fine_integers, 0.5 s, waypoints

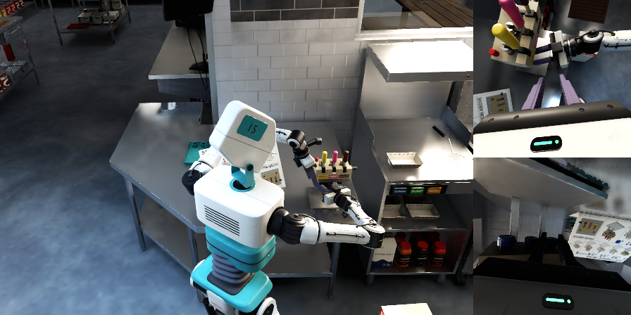R 606 -75 102, 50 84 -19, -86 51 0, 30. L 461 -104 235, 32 -20 -93, -54 -84 0, 40. Base. Camera -924 -775 1397, 64 52 -56, 61 -79 -4
60631,-7503,10243,-9010,15812,7449,2963,46106,-10370,23534,28616,-8462,5578,3988,0,0,0

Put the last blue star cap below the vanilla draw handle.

60628,-7500,10143,-8970,15830,7430,4464,46119,-10370,23559,28621,-8446,5580,3988,12,12,4
